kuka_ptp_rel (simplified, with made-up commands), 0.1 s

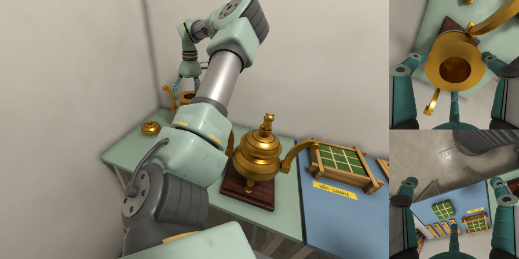R joints 117 17 -86 90 -108 126 122, 452 -33 287, 0 0 -100, 0 100 0, 142, tips 0 -82 147, 71 41 147, -71 41 147. L joints 133 33 90 74 -103 -94 37, 217 719 216, 0 0 -100, 37 -93 0, 110, tips 0 65 148, 55 -30 147, -54 -30 147. Torso joints 248. Base. Head 74 37. Camera 50 87 518, 22 77 -60, 96 -28 0

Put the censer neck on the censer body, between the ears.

L: PTP_REL {A1 0.00, A2 0.05, A3 -0.02, A4 -0.01, A5 0.00, A6 0.03, A7 -0.05}
L: GRIP(94.7)
L: SET_index({index_x 1.0, index_y 0.6, index_z 0.0})
L: SET_middle({middle_x -1.1, middle_y 0.2, middle_z 0.0})
